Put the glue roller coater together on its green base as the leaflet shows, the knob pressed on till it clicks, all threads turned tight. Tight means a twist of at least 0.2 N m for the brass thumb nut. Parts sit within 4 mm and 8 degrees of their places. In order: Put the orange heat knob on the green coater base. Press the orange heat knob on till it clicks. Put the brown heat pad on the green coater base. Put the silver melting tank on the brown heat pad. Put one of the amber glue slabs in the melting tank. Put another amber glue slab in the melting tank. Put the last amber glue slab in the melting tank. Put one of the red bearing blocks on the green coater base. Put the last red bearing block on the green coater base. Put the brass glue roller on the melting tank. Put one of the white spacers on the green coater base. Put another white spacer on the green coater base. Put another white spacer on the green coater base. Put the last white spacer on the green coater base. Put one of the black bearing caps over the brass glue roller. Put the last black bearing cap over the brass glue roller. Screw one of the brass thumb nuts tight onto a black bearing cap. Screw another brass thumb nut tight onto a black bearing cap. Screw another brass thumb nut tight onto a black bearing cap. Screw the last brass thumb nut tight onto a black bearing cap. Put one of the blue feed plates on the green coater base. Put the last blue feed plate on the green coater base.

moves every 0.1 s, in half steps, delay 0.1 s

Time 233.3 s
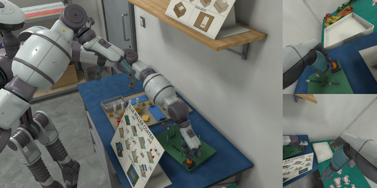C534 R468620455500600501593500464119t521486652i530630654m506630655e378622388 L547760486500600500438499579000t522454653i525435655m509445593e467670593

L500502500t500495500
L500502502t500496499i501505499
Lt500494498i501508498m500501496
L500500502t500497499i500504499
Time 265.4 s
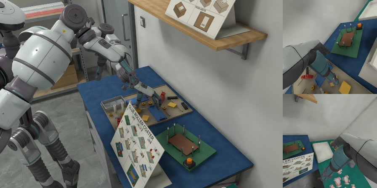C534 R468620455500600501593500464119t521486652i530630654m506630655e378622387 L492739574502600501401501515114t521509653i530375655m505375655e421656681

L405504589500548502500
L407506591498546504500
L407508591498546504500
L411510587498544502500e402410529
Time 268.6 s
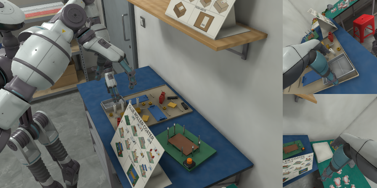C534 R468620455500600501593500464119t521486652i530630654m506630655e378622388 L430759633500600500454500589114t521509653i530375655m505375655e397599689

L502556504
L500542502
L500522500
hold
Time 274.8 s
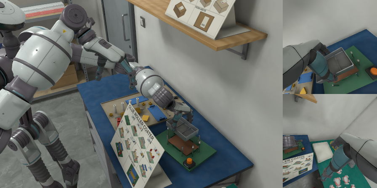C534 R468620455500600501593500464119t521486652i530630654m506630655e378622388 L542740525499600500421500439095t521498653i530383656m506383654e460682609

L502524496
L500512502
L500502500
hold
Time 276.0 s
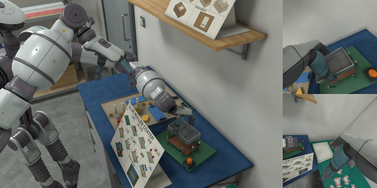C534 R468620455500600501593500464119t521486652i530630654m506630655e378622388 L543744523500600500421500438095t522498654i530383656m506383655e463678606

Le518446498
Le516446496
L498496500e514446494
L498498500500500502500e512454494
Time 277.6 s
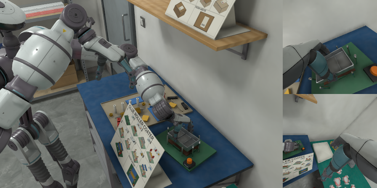C534 R468620455500600501593500464119t521486652i530630654m506630655e378622388 L543759525505600495421501439095t522498654i530383656m506383655e466669607

Le498502500
L500496502
hold
hold
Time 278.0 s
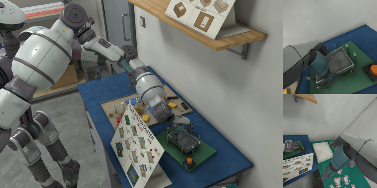C534 R468620455500600501593500464119t521486652i530630654m506630655e378622388 L543761525506600495421502439095t522498654i530383656m506383655e465670606

hold
hold
hold
L500496500
hold
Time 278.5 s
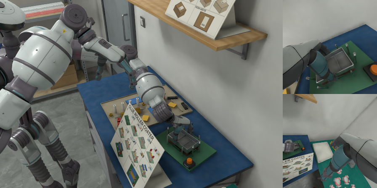C534 R468620455500600501593500464119t521486652i530630654m506630655e378622387 L543761524506600495421502439095t522498654i530383656m506383655e465670606

hold
hold
L500500500
L498504500
L498506500
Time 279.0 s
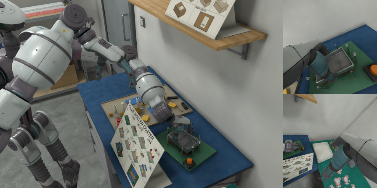C534 R468620455500600501593500464119t521486652i530630654m506630655e378622388 L543761524506600495421502439095t522498654i530383656m506383655e465670606

L500506500
L500506500
L500506500t501483501i500508501m499507501
L500506500
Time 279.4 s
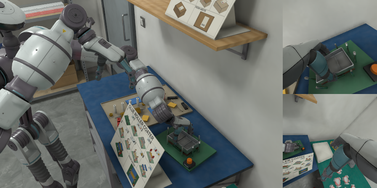C534 R468620455500600501593500464119t521486652i530630654m506630655e378622387 L543763524506600495421502439095t522498654i530383656m506383655e465671606

L500506500
L498506498
hold
L500498500
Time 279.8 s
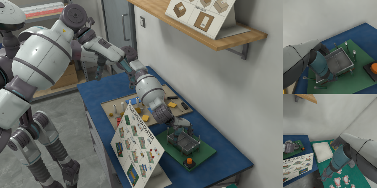C534 R468620455500600501593500464119t521486652i530630654m506630655e378622388 L543765524506600495421501439095t522498654i530383656m505383655e465672605

hold
L500498500
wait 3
L500500500t500489501i500506501m500505500
Lt500497500i500502500m500502500
Lt500501500i500499500m500499500
hold
Li500499500m500499500
Lt500501500i500499500m500499500
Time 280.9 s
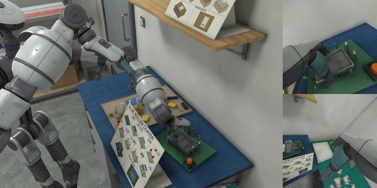C534 R468620455500600501593500464119t521486652i530630654m506630655e378622387 L543765524506600495421502439099t522500654i530381655m505381655e465672605

Lt500503500i500497500m500497500
Lm500497500
Lt500504500
Lt500503500i500499500
Lt500503500m500499500
hold
L500496500i500500499m501499499
L500482500
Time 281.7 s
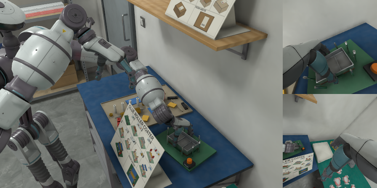C534 R468620455500600501593500464119t521486652i530630654m506630655e378622388 L543765524506600495421502439109t522507654i530377655m505377655e465672605

L500464500
L500448500
L500438500
L500438500e506466514
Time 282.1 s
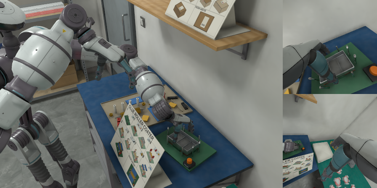C534 R468620455500600501593500464119t521486652i530630654m506630655e378622388 L543756524506600495421502439109t522507654i530377654m506377654e465669607

L500448500
L500470500
hold
hold
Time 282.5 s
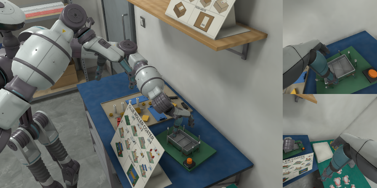C534 R468620455500600501593500464119t521486652i530630654m506630655e378622388 L543747524506600495421502439109t522507654i530377654m506377654e466664610

hold
hold
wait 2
L500500502
hold
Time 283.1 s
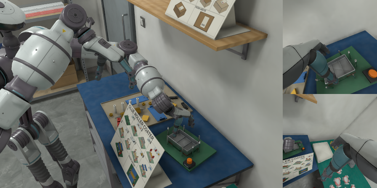C534 R468620455500600501593500464119t521486652i530630654m506630655e378622387 L543747524506600495421502439109t522507654i530377654m506377654e466664609

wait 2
Lt500501499i499499500m500502500
Lt500502499i497497500m499518498
Lt500505499i495496499m500552478
Lt500506499i494496499m502559455
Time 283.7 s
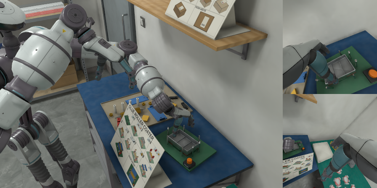C534 R468620455500600501593500464119t521486652i530630654m506630655e378622387 L543747525506600495421502439108t522507653i529375654m506383654e466664610

Li495497499m503543450
Lm502516469
Lt500501500
Lm500501493
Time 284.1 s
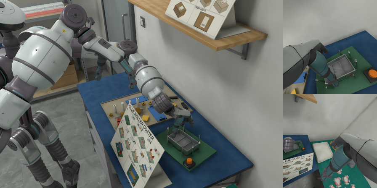C534 R468620455500600501593500464119t521486652i530630654m506630655e378622387 L543747525506600495421502439085t521513652i522371653m508445601e466664610

Lt500499500m500500493
L486496514500510500500t500496501i500503501m500500495
L460488536500526500500t500493502i500507502
L438482556500540498500t500490501i500509501e471474612
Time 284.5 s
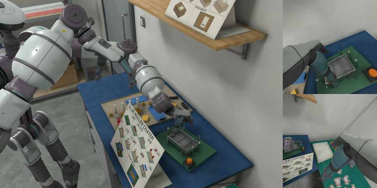C534 R468620455500600501593500464119t521486652i530630654m506630655e378622387 L542747525505600495419502441084t522513652i522372653m508445593e466664612

L425478569500552498500t500489501i500510501e459466634
L421478571500560500500t500491500i500510500e447464640
L421486569502562502500i500510500e439470632
L428486563502562500500t499497498i499510499e433468622
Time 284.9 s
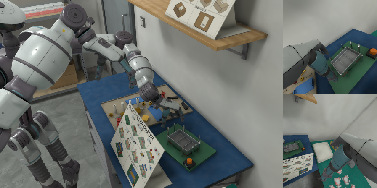C534 R468620455500600501593500464119t521486652i530630654m506630655e378622387 L527743539505600495404503474063t522499655i522385655m508446593e457658638

L430490559500562500500t499494500i499510500e429468613
L430492559500562502500t500492500i500510500
L432496562502562502500t500490500i500511500
L436498560500558502500t500490500i500511500
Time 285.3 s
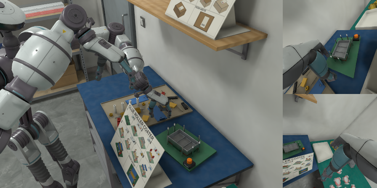C534 R468620455500600501593500464119t521486652i530630654m506630655e378623387 L512741552503600495402504520050t521493654i521398655m508446593e443651662

L442502554500550502500t500490500i500506500
L454504542500540500500t500490500i500505500
L468504528500530500500t500490500i500504500
L476506522502522502500t500500499i500503500
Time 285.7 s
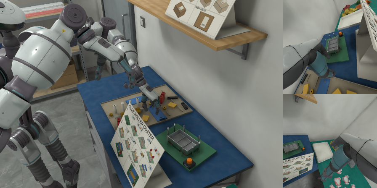C534 R468620455500600501593500464119t521486652i530630654m506630655e378622387 L499741563502600496416504554033t521480654i522408655m508446593e429647677

L478506520502518502500t500495499i501509499m500500498
L478508520502518500500t500498500i500501500m501500500
L478506520502518500500t500496500m500500501
L476508522502520500500t500497500i500502500m500500501
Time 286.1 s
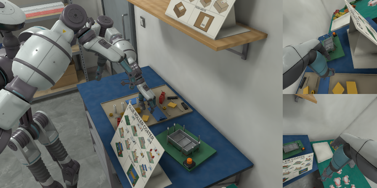C534 R468620455500600501593500464119t521486652i530630654m506630655e378622387 L494742568501600497426503567024t521474653i523415654m509446592e424646681

L474510524502522500500t501492499i501509499m500500497
L464518532502528500500t500500501i500499500m499500500
L454526542502534502500t500502500m500500501
L454532542502530502500
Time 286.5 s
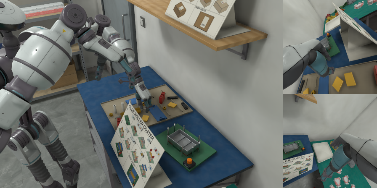C534 R468620455500600501593500464119t521486652i530630654m506630655e378622387 L488745573501600499438501579017t522469653i523417654m509446591e418645685

L462536534502522502500t500501500
L474536524500512502500
L488532512
L496522504
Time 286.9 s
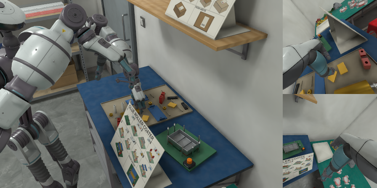C534 R468620455500600501593500464119t521486652i530630654m506630655e378622387 L479752581500600500453500588023t521473653i522412655m509446593e413645688

hold
hold
hold
L490522496e512498492
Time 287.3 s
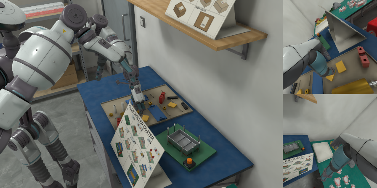C534 R468620455500600501593500464119t521486652i530630654m506630655e378622387 L479755581500600500453500588023t521472653i522412655m509446593e413645688

L482546492
L478562488
L474570488502502500500
L484558492
